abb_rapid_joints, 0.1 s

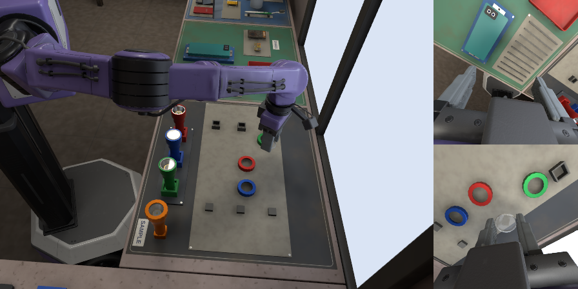R joints 114 49 44 74 90 82 44, 583 -395 84, 0 0 -100, 80 60 0, 35. L joints 137 -3 25 70 8 -83 50, 581 82 230, 0 0 -100, 0 -100 0, 94. Torso joints 683. Base. Camera 224 -873 722, 26 60 -75, 94 -35 4
T_ROB_R: MoveAbsJ [113.7,48.6,44.5,73.9,90.2,82.0,44.2], vmax, fine, tool0;
T_ROB_R: g_MoveTo 34.9;
T_ROB_L: MoveAbsJ [136.7,-2.8,25.5,69.7,7.6,-82.9,50.4], vmax, fine, tool0;
T_ROB_L: g_MoveTo 94.0;
Set_torso [682.7];
Set_base [0.0,0.0,0.0];

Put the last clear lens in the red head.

T_ROB_R: MoveAbsJ [125.2,53.7,42.2,88.5,85.7,87.5,50.4], vmax, fine, tool0;
T_ROB_R: g_MoveTo 32.1;
T_ROB_L: MoveAbsJ [136.7,-2.8,25.5,69.8,7.6,-82.8,50.4], vmax, fine, tool0;
